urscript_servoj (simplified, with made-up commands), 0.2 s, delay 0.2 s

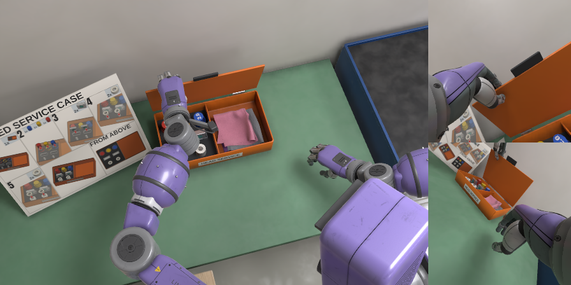R joints 106 72 -123 140 6 -48 85, 399 -171 90, 24 9 -97, 91 33 26, 27, tips 15 26 124, 21 68 125, 4 68 125, -13 68 122. L joints 101 39 -88 84 19 -39 73, 718 138 242, 58 -8 -81, -80 11 -59, 7, tips 16 -39 122, 21 -60 124, 4 -63 124, -13 -63 121. Torso joints 494. Base. Camera 69 255 1300, 39 -13 -91, -38 -93 -3
right: servoj([1.8539, 1.2577, -2.1387, 2.4352, 0.1055, -0.8401, 1.4761])
right: rq_move(184)
right: set_thumb([0.015, 0.026, 0.124])
right: set_index([0.021, 0.068, 0.125])
right: set_middle([0.004, 0.068, 0.125])
right: set_ring([-0.013, 0.068, 0.122])
left: servoj([1.7543, 0.6733, -1.5328, 1.4643, 0.3238, -0.6864, 1.2743])
left: rq_move(237)
left: set_thumb([0.016, -0.039, 0.122])
left: set_index([0.021, -0.060, 0.124])
left: set_middle([0.004, -0.063, 0.124])
left: set_ring([-0.013, -0.063, 0.121])
set_torso([0.494])
set_base([0.000, 0.000, 0.0000])

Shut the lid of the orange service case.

right: servoj([1.8549, 1.2576, -2.1385, 2.4361, 0.1064, -0.8417, 1.4753])
right: set_ring([-0.013, 0.068, 0.121])
left: servoj([1.6747, 0.7518, -1.5031, 1.7043, 0.1729, -0.8294, 1.3849])
left: rq_move(206)
left: set_thumb([0.015, -0.028, 0.124])
left: set_index([0.021, -0.064, 0.125])
left: set_middle([0.004, -0.065, 0.125])
left: set_ring([-0.013, -0.065, 0.122])
set_base([0.000, 0.000, 0.0002])
